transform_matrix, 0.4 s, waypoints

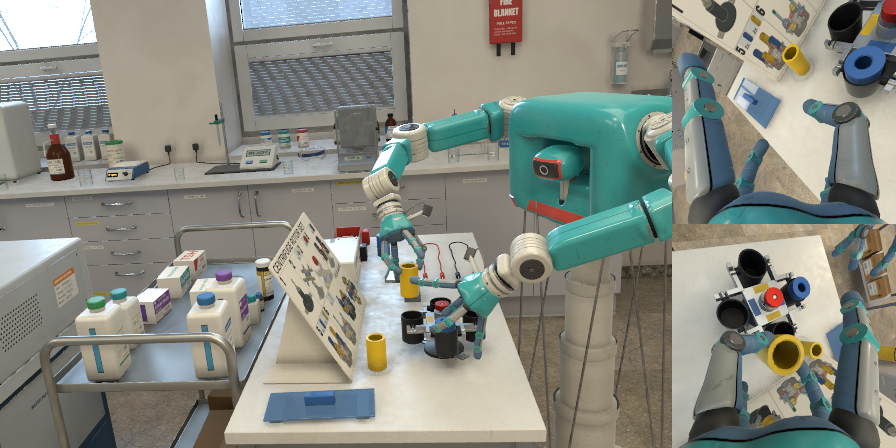R 534 28 182, -1 61 -79, 100 2 1, 36, tips 0 -24 123, 78 0 121, 0 25 122, -78 0 121. L 580 266 161, 54 -54 -64, -70 -71 0, 58, tips 0 36 123, 93 0 112, 0 -35 123, -93 0 111. Base. Camera 1091 1239 679, -30 -91 -28, -94 33 -8
right matrix: -0.023 1.000 -0.010 0.534 0.792 0.024 0.610 0.028 0.610 0.006 -0.792 0.182; gripper: 0.036; thumb: 0.000 -0.024 0.123; index: 0.078 0.000 0.121; middle: 0.000 0.025 0.122; ring: -0.078 0.000 0.121
left matrix: 0.460 -0.701 0.545 0.580 -0.452 -0.713 -0.537 0.266 0.765 0.001 -0.644 0.161; gripper: 0.058; thumb: 0.000 0.036 0.123; index: 0.093 0.000 0.112; middle: 0.000 -0.035 0.123; ring: -0.093 0.000 0.111
base: 0.000 0.000 0.000

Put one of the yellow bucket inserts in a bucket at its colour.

right matrix: 0.121 0.987 0.109 0.556 0.780 -0.162 0.604 0.072 0.613 0.012 -0.790 0.167; gripper: 0.021; thumb: 0.000 -0.008 0.116; middle: 0.000 0.003 0.112; ring: -0.077 0.000 0.121
left matrix: 0.460 -0.702 0.545 0.580 -0.451 -0.713 -0.537 0.266 0.765 0.001 -0.644 0.161; index: 0.096 0.000 0.108; middle: 0.000 -0.036 0.123; ring: -0.097 0.000 0.108
